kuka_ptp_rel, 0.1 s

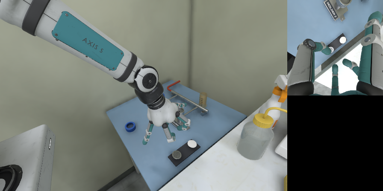R joints 2 19 121 -8 24 91, 576 -28 141, 29 -7 -96, 6 -99 9, 43, tips 0 -30 133, 109 -35 132, 17 24 133, -18 24 133, -109 -35 132. Torso joints 726. Base. Camera 385 -306 538, 30 78 -56, 87 -46 -17

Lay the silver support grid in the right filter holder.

PTP_REL {A1 0.57, A2 3.82, A3 -2.58, A4 0.20, A5 2.25, A6 -2.44}
GRIP(42.9)
